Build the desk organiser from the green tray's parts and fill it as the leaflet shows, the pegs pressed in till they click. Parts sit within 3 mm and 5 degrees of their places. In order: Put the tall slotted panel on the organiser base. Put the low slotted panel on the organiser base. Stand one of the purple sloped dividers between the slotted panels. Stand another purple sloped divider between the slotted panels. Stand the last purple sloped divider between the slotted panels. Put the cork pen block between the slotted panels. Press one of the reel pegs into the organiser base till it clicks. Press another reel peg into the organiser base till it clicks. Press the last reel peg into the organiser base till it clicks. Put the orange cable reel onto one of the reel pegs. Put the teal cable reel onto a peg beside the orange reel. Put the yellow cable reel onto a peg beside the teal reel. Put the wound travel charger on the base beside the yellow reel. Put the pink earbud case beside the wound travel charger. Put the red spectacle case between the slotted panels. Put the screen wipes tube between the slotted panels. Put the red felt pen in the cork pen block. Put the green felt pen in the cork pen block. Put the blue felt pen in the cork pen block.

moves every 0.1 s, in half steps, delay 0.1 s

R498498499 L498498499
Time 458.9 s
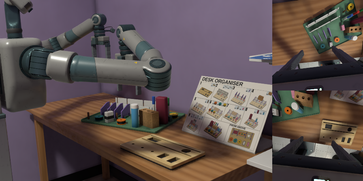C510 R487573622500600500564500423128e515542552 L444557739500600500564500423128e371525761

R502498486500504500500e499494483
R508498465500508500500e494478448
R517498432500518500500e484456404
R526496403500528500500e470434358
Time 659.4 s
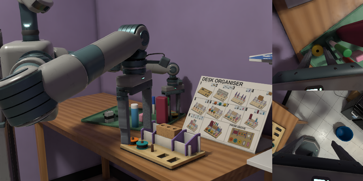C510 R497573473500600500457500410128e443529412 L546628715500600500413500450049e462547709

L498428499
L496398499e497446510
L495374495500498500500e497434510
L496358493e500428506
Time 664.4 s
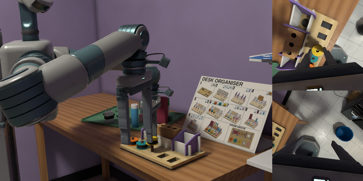C510 R497573473500600500457500410128e443529412 L510615580500600500466500406049e491542662

L498510499
L498512499
L498512501
L498512501
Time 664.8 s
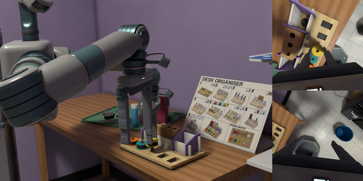C510 R497573473500600500457500410128e443529412 L510617579500600500466500406049e491543662

L498512501
L498512501
L498512501
L498512501
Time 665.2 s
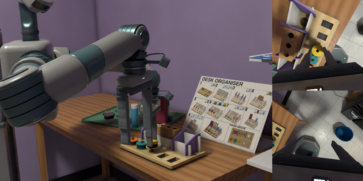C510 R497573473500600500457500410128e443529412 L510620579500600500466500406049e490544662

L498512501
L498514501
L498514501
L498514501
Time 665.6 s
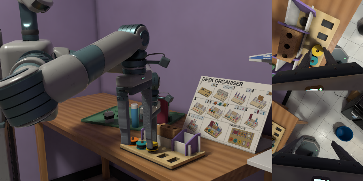C510 R497573473500600500457500410128e443529412 L510622579500600500466500406049e490546662

L498512501
L498512499
L498510499
hold
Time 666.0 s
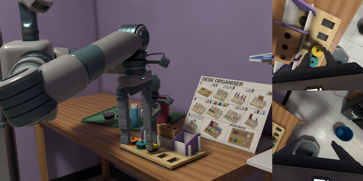C510 R497573473500600500457500410128e443529412 L510624580500600500466500406049e490547662

hold
L498500501
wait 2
L498500501500500500514
hold
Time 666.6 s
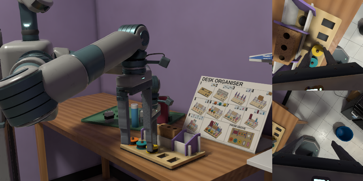C510 R497573473500600500457500410128e443529412 L510625579500600500466500406049e490548662

hold
hold
L498486501
L496464505
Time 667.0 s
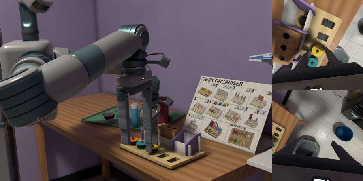C510 R497573473500600500457500410128e443529412 L510625579500600500466500406063e490548661

L491438518500498500500
L481416536500494500500e494446536
L470408560500490500500e485436560
L459410584500484500500e472442584
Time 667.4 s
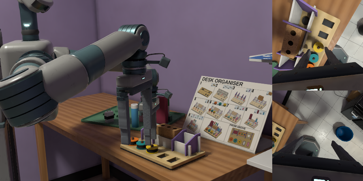C510 R497573473500600500457500410128e443529412 L509616582500600500467500405063e490544664

L449422604499480502500e458452602
Re502500501 L444434617499476502500
L441446627499472502500
L438458630501470502500
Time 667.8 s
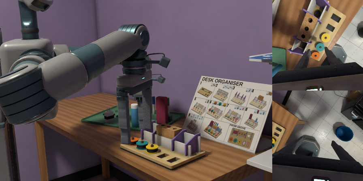C510 R497573473500600500457500410128e443528412 L502604597500600500477500403063e485535678

L437466632502468501500e420476621
L435474633502466501500e411478616
L434480635500466500500
L434484635499464502500
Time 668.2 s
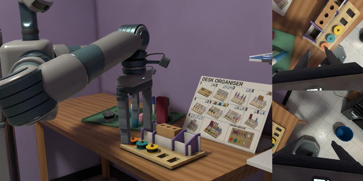C510 R497573473500600500457500410128e443529412 L493599617501600500494500400063e473532697

L436488636499464502500
L436490636501464502500
L436492636501462502500
L434494635502462501500
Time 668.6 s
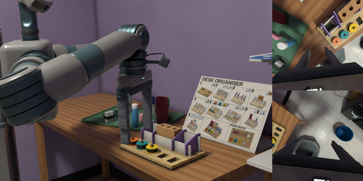C510 R497573473500600500457500410128e443529412 L484597638500600500513500401063e456531715

L434496635500462500500
L434498635500464500500e339494575
L434500635500464500500
L434500635502466501500
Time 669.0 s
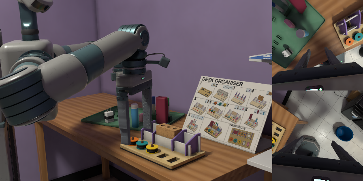C510 R497573473500600500457500410128e443529412 L475597659500600499532499405063e433531730

L435502633502466501500
L437504634502468501500
L437508632502468501500
L441510627502472501500
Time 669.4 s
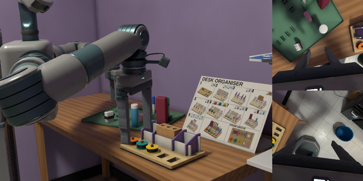C510 R497573473500600500457500410128e443529412 L466598679500600500548499412063e407531738

L444514615502474501500
L450516602500478500500
L457520585500482500500
L466522569500486500500
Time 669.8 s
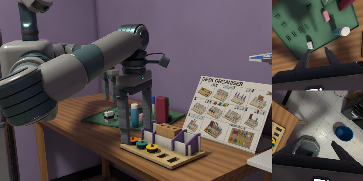C510 R497573473500600500457500410128e443529412 L458600697500600499560499420063e386532739

L475526551502490501500
L483530537
L490532522
L493528510
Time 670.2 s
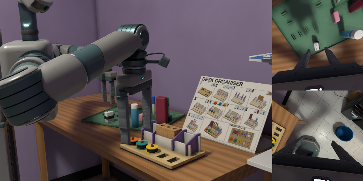C510 R497573473500600500457500410128e443529412 L455604705500600500564500423063e377533739

L495522505
L498514501
hold
hold
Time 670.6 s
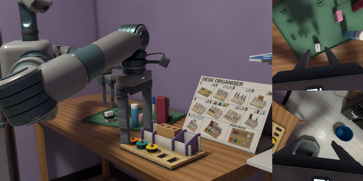C510 R497573473500600500457500410128e443529412 L454608706500600500564500423063e376533739

hold
hold
L498512499500500500482
L496528499
L496550499
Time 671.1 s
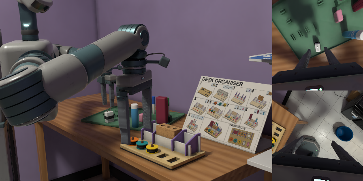C510 R497573473500600500457500410128e443529412 L454608706500600500564500423046e376533739

L498562499
L498562499
L498552499
L499534498
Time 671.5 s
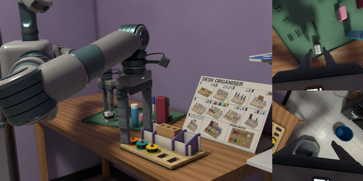C510 R497573473500600500457500410128e443529412 L454616706500600500564500423045e377535739

hold
hold
hold
hold
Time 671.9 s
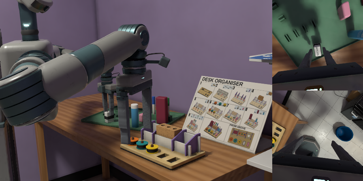C510 R497573473500600500457500410128e443529412 L454621705500600500564500423045e378536739

L498500499500498500469
hold
hold
L498498501500500500500
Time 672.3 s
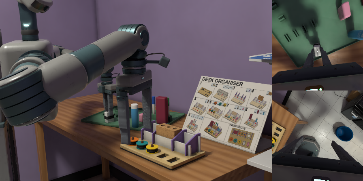C510 R497573473500600500457500410128e443529412 L454621705500600500564500424026e378536739

L498496499
L502480494
L506460485
L519444462e534490505
L530438438502500501500
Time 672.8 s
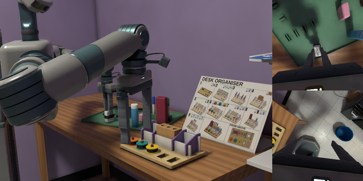C510 R497573473500600500457500410128e443529412 L454619705500600500564500424026e378535739

L542440410
L552442392504500501500
L557448379504500501500
L561452372e662490486
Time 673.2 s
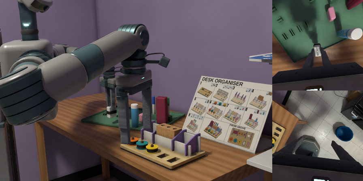C510 R497573473500600500457500410128e443529412 L460610694500600501565501424026e389534739

L562456370504500501500
L563458368504500501500
L563462368504500501500
L563464366504502499500
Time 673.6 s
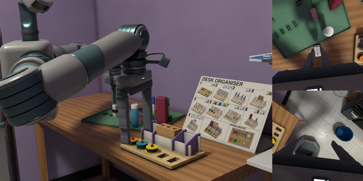C510 R497573473500600500457500410128e443529412 L469603674499600504565504424026e415533736

L563466366504502499500
L561468366504500499500
L563468366504500501500e662474401
L563470366504500501500
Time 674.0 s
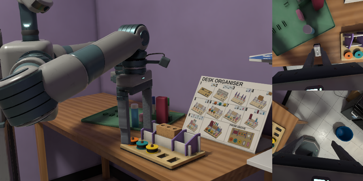C510 R497573473500600500457500410128e443529412 L479598654499600507564506424026e441531725

L563470366504500501500
L563474366504500499500
L563474366504500499500
L564478364504500499500
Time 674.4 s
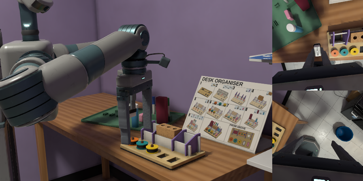C510 R497573473500600500457500410128e443529412 L489594633498600510564509424026e464526708

L564480364504500499500
L564484364504500499500
L563488366504500499500
L563492366504502499500
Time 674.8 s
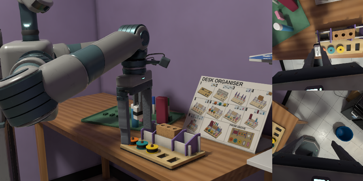C510 R497573473500600500457500410128e443529412 L498591612497599513564511424026e480524687

L563500366504502499500
L563508366504502499500e554496347
L561518372504500499500
L559528380
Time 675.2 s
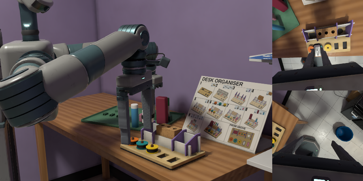C510 R497573473500600500457500410128e443529412 L508591592497599516564514424026e490523664

L553540394502500499500
L544552411
L535564429
L527574443
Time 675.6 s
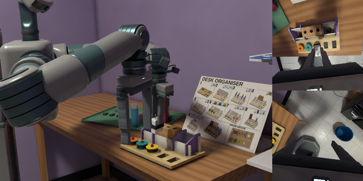C510 R497573473500600500457500410128e443529412 L516596574496598518564516425026e495526644

L519580462
L511582476501500498500
L505566489
L501544496
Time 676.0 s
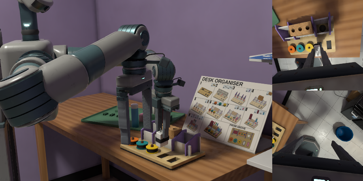C510 R497573473500600500457500410128e443529412 L520608567496598518564516425026e495534635

L500524500
L499512502
L499506502
hold
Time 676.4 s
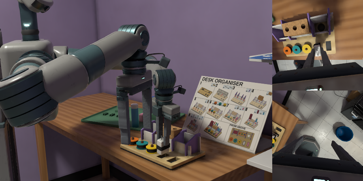C510 R497573473500600500457500410128e443529412 L521614566497598518564516425026e495537634

L498500501
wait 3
L498498501
L498502499
L496506499501500498500
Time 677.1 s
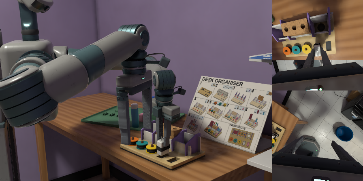C510 R497573473500600500457500410128e443529412 L521615566497598518564516425026e495538634

L496508499
L496508499
L497506497
L498504493
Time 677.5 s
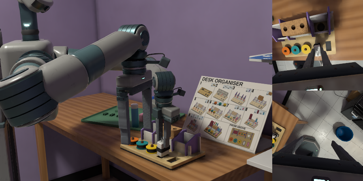C510 R497573473500600500457500410128e443529412 L520616565498598518564516425026e495538633

L498504493498500499500
L497504497492500498500e500504506
L496506501488500497500e499502525
L496506505484500498500
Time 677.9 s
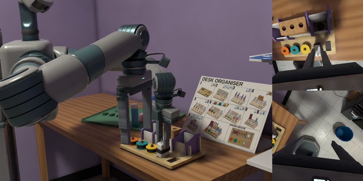C510 R497573473500600500457500410128e443529412 L520617565498598518564516425026e495539633

L496508505482500497500
L496506505480500496500
L496508507482500497500
L498508508482500497500
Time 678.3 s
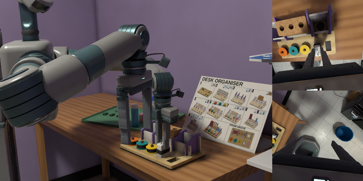C510 R497573473500600500457500410128e443529412 L520618566499599511564509424026e495540639

L498510508484500498500
L498508506488500499500
hold
hold
